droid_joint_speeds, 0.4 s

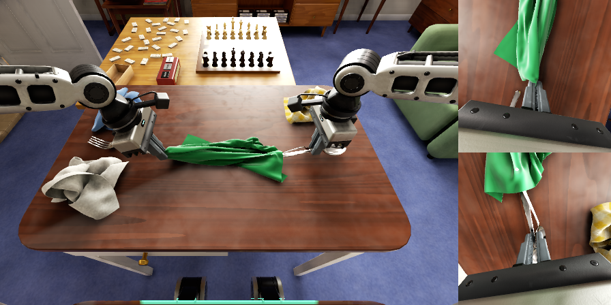R joints 88 49 -106 105 84 -73 -39, 426 -216 844, 0 0 -100, 100 9 0, 9. L joints 88 52 -110 108 94 -55 -38, 409 165 841, 0 -31 -95, -100 0 0, 2. Torso joints 398. Base. Head 0 54. Camera 113 0 1261, 58 0 -81, 0 -100 0

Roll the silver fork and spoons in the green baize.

[0.00, 0.02, 0.00, -0.01, 0.00, 0.00, -0.03, 1.00, 0.00, 0.00, 0.00, 0.00, 0.00, 0.00, 0.00, 1.00, 0.000, 0.000, 0.000, 0.000, 0.00, 0.00]
